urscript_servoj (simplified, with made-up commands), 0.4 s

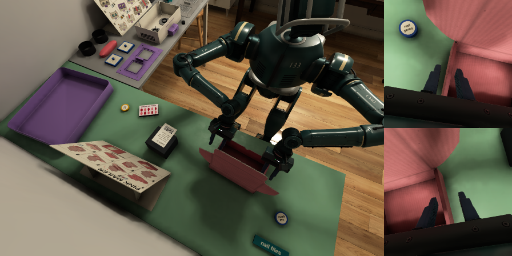R joints 93 30 -93 106 -114 82 82, 511 -77 885, 45 0 -89, -4 -100 -2, 43. L joints 112 42 -117 112 -109 65 76, 517 174 882, 48 3 -88, 0 -100 -3, 30. Torso joints 294. Base. Camera 849 40 1720, -38 -28 -88, -53 85 -4
right: servoj([1.6243, 0.5149, -1.6286, 1.8571, -1.9931, 1.4304, 1.4299])
right: rq_move(156)
left: servoj([1.9497, 0.7268, -2.0470, 1.9621, -1.9009, 1.1271, 1.3273])
left: rq_move(187)
set_torso([0.294])
set_base([0.000, 0.000, 0.0000])

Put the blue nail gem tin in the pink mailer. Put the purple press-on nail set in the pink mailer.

right: servoj([1.6707, 0.7852, -1.6222, 1.9483, -1.8918, 1.4811, 1.4750])
right: rq_move(22)
left: servoj([2.0457, 0.9866, -2.0949, 1.9990, -1.8159, 1.1240, 1.0697])
left: rq_move(67)
set_torso([0.291])
set_base([0.000, 0.000, 0.0001])
